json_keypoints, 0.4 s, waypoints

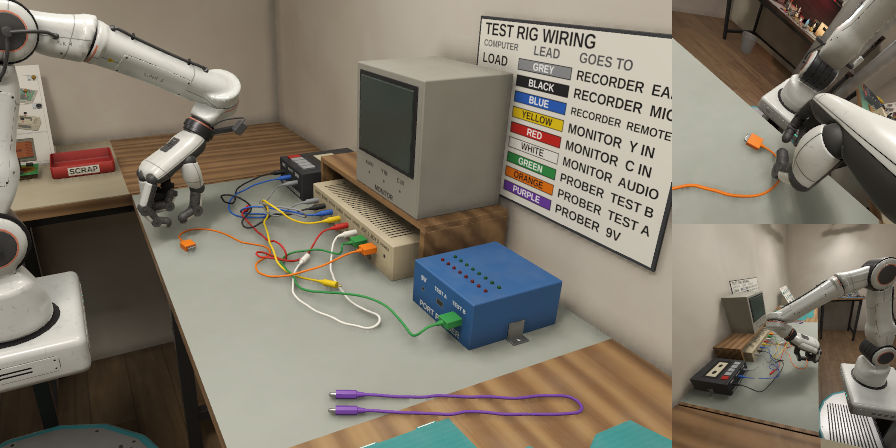R 388 47 34, -3 -8 -100, -98 -21 4, 3, tips 25 48 155, 26 85 157, 9 61 105, -14 57 94, -30 55 84. Base. Camera 223 -1093 519, 39 83 -40, 90 -43 0
{"arm": {"points": [391.6, 55.9, 153.6, 399.4, 49.2, 33.5, 376.7, 44.3, 34.6], "thumb": [24.8, 48.4, 154.5], "index": [25.6, 84.6, 157.0], "middle": [8.8, 61.3, 105.2], "ring": [-14.2, 57.0, 93.8], "little": [-30.3, 55.4, 84.1]}, "base": [0.0, 0.0, 0.000]}

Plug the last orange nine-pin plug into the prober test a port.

{"arm": {"points": [400.0, 29.3, 114.5, 407.3, 23.4, -5.7, 384.8, 18.5, -4.6], "thumb": [24.9, 48.3, 154.4], "index": [25.7, 84.7, 157.2], "middle": [8.7, 61.5, 105.5], "ring": [-14.3, 57.1, 93.7], "little": [-30.0, 55.4, 84.0]}, "base": [0.1, 0.0, 0.000]}
